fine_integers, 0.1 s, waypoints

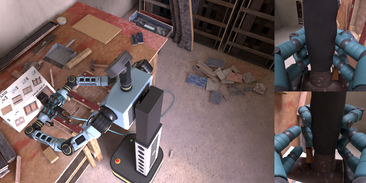R 538 222 1028, 0 98 -19, 0 19 98, 57, tips 19 -36 131, 19 37 131, -19 38 131, -19 -38 131. L 521 228 1037, 4 -100 2, -1 -2 -100, 33, tips 19 25 130, 19 -24 130, -19 -22 130, -19 24 130. Base. Camera -424 648 2382, 31 -50 -81, -85 -52 -1
53781,22151,102850,-22,24234,19971,5742,1890,-3627,13059,1857,3735,13109,-1857,3777,13056,-1857,-3786,13081,52094,22840,103669,-565,21837,-22329,3263,1862,2489,13026,1857,-2394,13020,-1857,-2169,12995,-1857,2442,13024,0,0,0

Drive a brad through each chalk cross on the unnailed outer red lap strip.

53568,22088,102963,86,24277,19940,5727,1798,-3557,13065,1857,3777,13104,-1857,3764,13052,-1857,-3787,13080,51908,22789,103978,-453,21784,-22304,1760,1854,-808,11506,1857,2153,10136,-1857,2433,9643,-1857,-2380,9812,2909,-4,22
